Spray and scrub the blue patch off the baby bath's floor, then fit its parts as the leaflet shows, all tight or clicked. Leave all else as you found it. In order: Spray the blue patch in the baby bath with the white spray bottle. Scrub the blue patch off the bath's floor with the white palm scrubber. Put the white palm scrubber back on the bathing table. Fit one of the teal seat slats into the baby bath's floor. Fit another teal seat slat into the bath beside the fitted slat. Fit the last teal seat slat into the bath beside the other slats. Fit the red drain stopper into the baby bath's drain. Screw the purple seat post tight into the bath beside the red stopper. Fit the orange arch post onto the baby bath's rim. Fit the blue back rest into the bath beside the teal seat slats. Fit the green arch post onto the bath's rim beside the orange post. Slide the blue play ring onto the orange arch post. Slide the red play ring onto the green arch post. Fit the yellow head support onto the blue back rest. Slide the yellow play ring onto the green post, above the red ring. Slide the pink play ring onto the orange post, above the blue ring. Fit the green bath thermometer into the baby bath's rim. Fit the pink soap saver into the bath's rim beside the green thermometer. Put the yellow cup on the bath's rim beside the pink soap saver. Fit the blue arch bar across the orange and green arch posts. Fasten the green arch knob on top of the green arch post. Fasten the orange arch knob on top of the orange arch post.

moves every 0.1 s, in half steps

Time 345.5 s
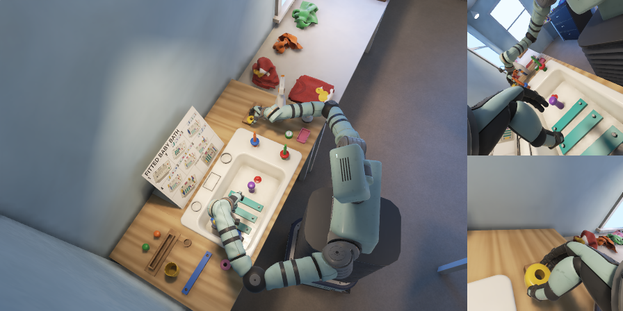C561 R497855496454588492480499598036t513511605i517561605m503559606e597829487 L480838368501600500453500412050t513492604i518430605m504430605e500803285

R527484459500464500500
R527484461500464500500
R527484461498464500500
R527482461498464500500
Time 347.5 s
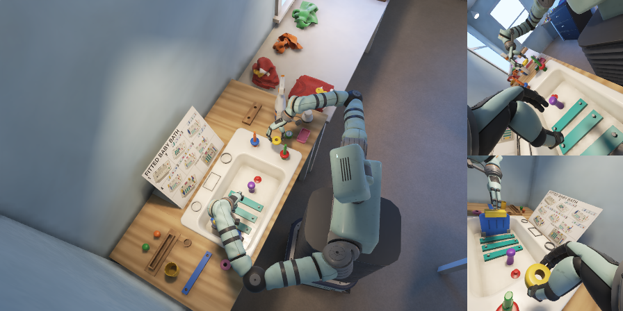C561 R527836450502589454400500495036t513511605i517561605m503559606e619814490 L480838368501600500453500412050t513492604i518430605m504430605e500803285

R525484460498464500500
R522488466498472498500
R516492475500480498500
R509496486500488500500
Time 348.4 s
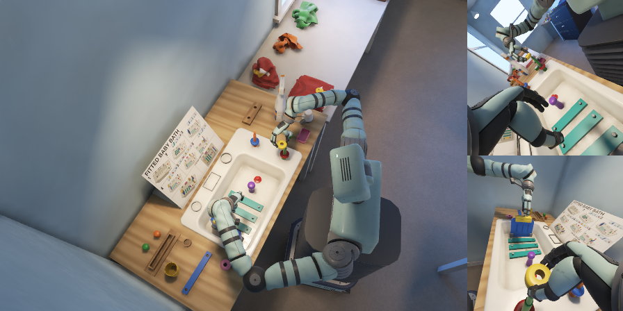C561 R532833442513588455404500471036t513511605i517561605m503559606e617813490 L480838368501600500453500412050t513492604i518430605m504430605e500803285

R531504507503500503500
R527514506i500491498m501492497
R518524504502500500500
R508530502e503522495
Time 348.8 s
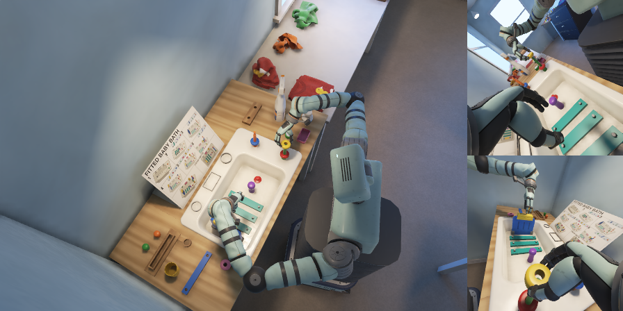C561 R538835444512589457404499471036t513511605i518561605m504559605e622817489 L480838368501600500453500412050t513492604i518430605m504430605e500803285

R502532498
R501520496
hold
hold
hold
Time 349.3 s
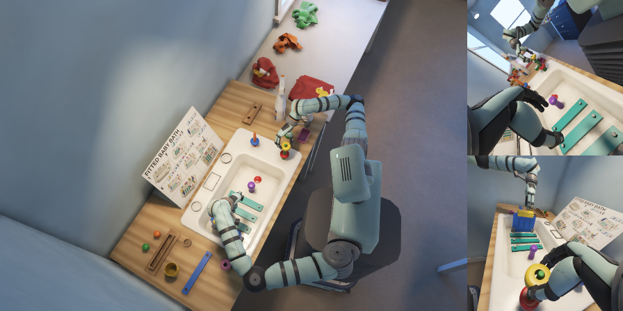C561 R538840444512589457404500471036t513511605i518561605m504559605e623820488 L480838368501600500453500412050t513492604i518430605m504430605e500803285

hold
hold
R500500500502500500500
R498500500
R500502498502500498500
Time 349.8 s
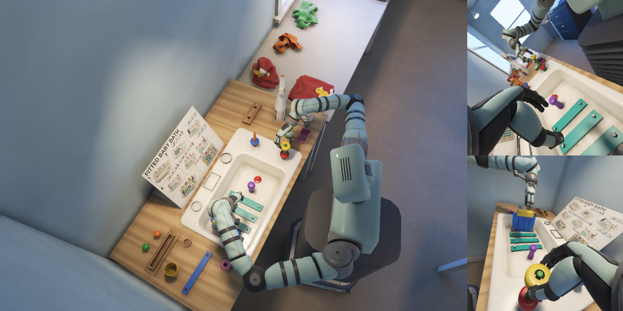C561 R537840444513590458404500471036t513511605i518561605m504559605e623820488 L480838368501600500453500412050t513492604i518430605m504430605e500803285

R502506498
R502508498
R500510498
R500512498
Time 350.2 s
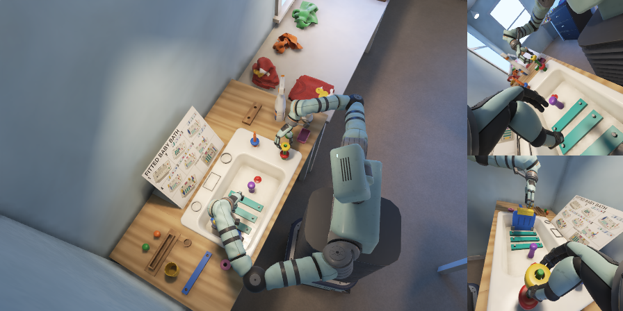C561 R537841444513590458404501471036t513511605i518561605m504559605e622820488 L480838368501600500453500412050t513492604i518430605m504430605e500803285

R502510498
R503510497
R503510497
R502506498
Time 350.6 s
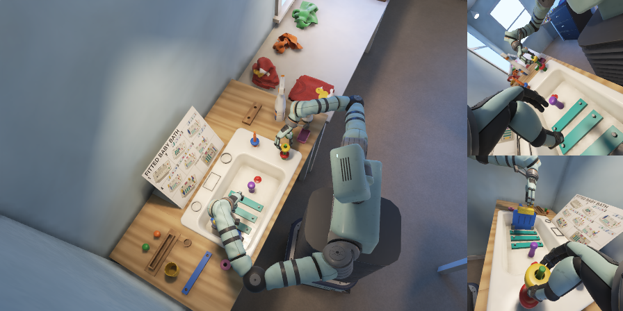C561 R537843444513590458404501471036t513511605i518561605m504559605e623821487 L480838368501600500453500412050t513492604i518430605m504430605e500803285

hold
hold
R503518497 L497498483498492498500t500502500i500498500m500497500
R503538497 L493496466497482493500t500505500i500495500m500494500
R501544496 L490496451498476491500
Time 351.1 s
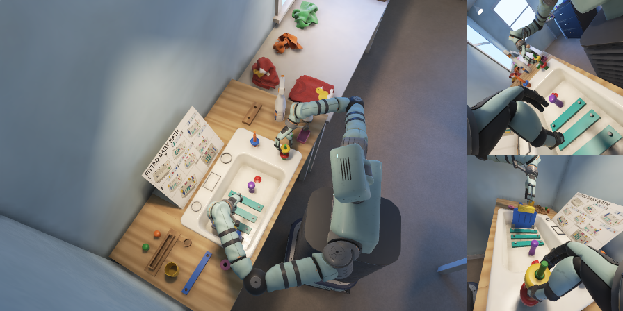C561 R537846444513590458404501471036t513511605i518561605m504559605e623824487 L479837366502600499457500410051t513493604i518429605m504429605e501802282

R500544498 L486494440498470489500
R502536498 L483494435499468487500
R502528498t501512498i500494499m500494498 L483496435497468487500e521482449
R500516498t500504500i500498500m500498500 L485498435496468489500
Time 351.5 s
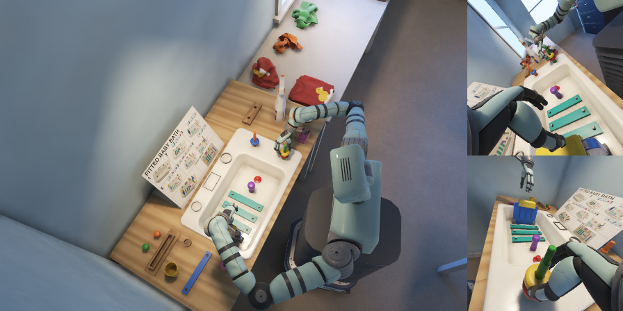C561 R537856444513590458404501471037t513510605i518561605m504559605e624829485 L476836351512599499482501402060t513497604i518425605m504424605e505800270

Rt500499500i500501500m500501500 L485498437498468489500
R502500498t500499500i500502500m500502500 L485502437501468488500
R502500498t500499500i500502500m500502500 L483504437501468488500
Rt500498500i500502500m500502500 L485508437501468488500
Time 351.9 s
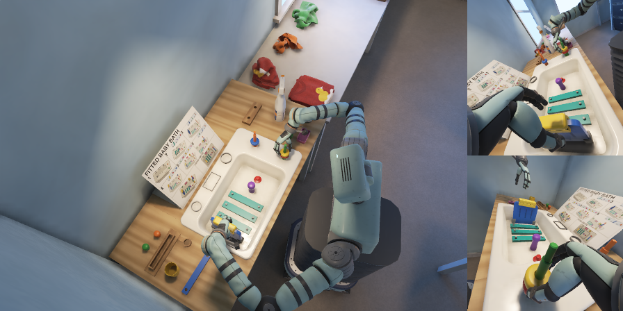C561 R537856444513590458404501471041t513508605i518563605m504561605e624829485 L472836338521598503507501400060t513497604i518425605m504424605e511798259

Rt500495500i500507500m500507500 L486514442503468488500
Rt500493500i500510500m500512500 L487522446503466488500
R502496500t500496500m500511500 L489528448503466488500
R500476510t500500499 L490536453504468489500
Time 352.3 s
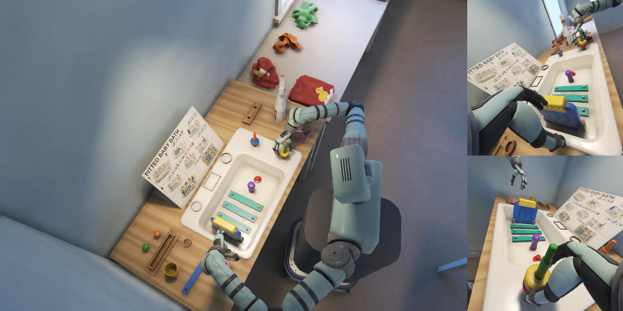C561 R537855444513590458404501471056t513503605i518572605m504571606e624829485 L469840326528595511533501406060t513497604i518425605m504424605e518799251

R501456525t500502500e496476509 L491544457504468489500
R518444539500500502500 L492550459504468491500
R541440550 L492554459506468491500
R561454558 L494554460506468489500e520510482
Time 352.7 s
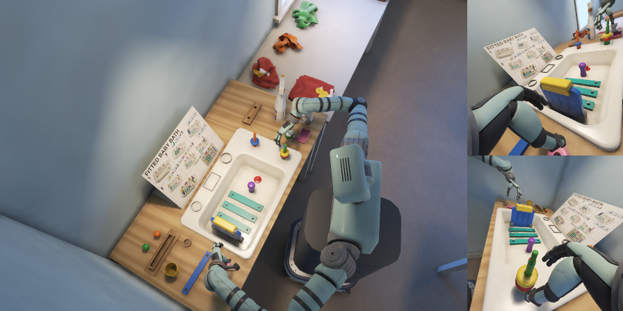C561 R541844453512590458404500472056t513505605i518573605m504573606e629823486 L466850317532592523555501417060t513497604i518425605m504424605e523802245

R572474563 L494552462506468491500e518506483
R578494566 L495546468506472493500
R576506567 L495538474504478493500
R567512559 L497520485501488496500
